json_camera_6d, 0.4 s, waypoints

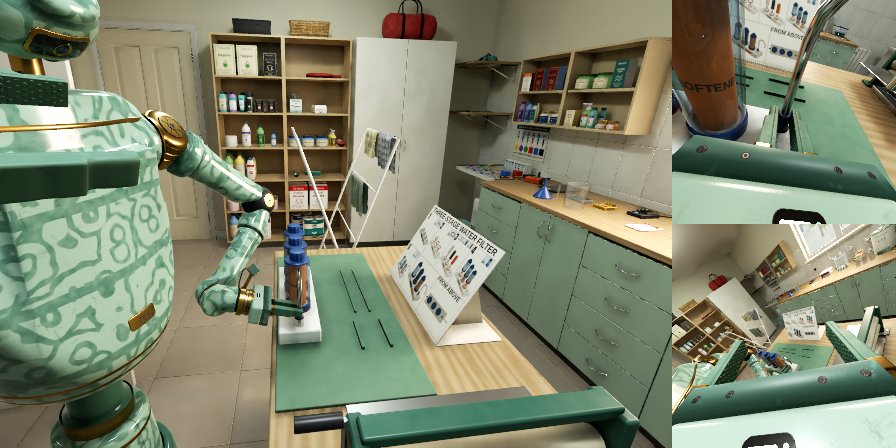R -174 -66 238, 62 -18 76, 70 55 -45, 110. L -99 222 915, 95 22 24, 17 33 -93, 16. Base. Camera 608, 2 -94 -33
{"right": {"position": [-0.174, -0.066, 0.238], "rotation": [0.343, -0.814, -0.468, 0.704, 0.553, -0.446], "gripper": 0.110}, "left": {"position": [-0.099, 0.222, 0.915], "rotation": [0.281, -0.919, -0.276, 0.166, 0.330, -0.930], "gripper": 0.016}, "base": [0.000, 0.000, 0.000]}

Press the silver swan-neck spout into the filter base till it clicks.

{"right": {"position": [-0.174, -0.066, 0.238], "rotation": [0.343, -0.814, -0.469, 0.704, 0.553, -0.446], "gripper": 0.110}, "left": {"position": [-0.099, 0.227, 0.917], "rotation": [0.282, -0.919, -0.275, 0.167, 0.329, -0.929], "gripper": 0.000}, "base": [0.000, 0.000, 0.000]}
